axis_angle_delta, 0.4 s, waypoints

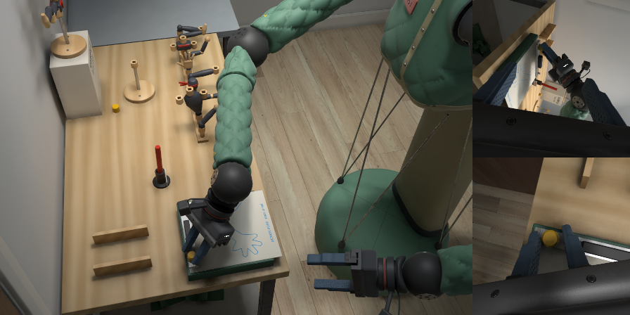R 819 396 64, 49 22 -84, 41 -91 0, 30. L 581 546 151, 89 -37 -26, 24 -10 97, 88. Base. Camera 856 989 1071, -15 -64 -75, -98 22 1

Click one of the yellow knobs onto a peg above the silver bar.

right position: 2.9 -4.6 3.7; rotation: 0.06 0.09 -0.99 4.1; gripper: 4.4
left position: 0.0 0.0 0.0
base: 0.0 0.0 0.0
